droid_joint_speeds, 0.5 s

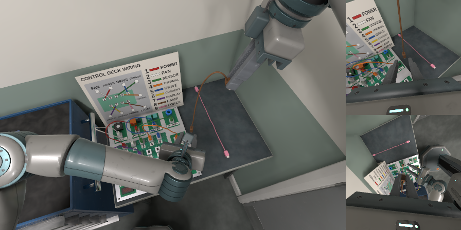R joints 143 40 -120 62 -45 106 126, 604 -362 475, 6 25 -97, -97 23 0, 15. L joints 114 -13 -101 97 -115 75 102, 584 -261 194, 69 -20 -70, -28 -96 0, 37. Torso joints 590. Base. Camera 335 -225 805, 49 2 -87, -4 -100 -5

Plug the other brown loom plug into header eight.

[0.00, 0.00, 0.00, 0.00, 0.00, 0.00, 0.00, 1.00, -0.03, -0.03, -0.05, -0.15, 0.00, -0.09, -0.09, 0.71, -0.001, 0.000, 0.000, 0.000]
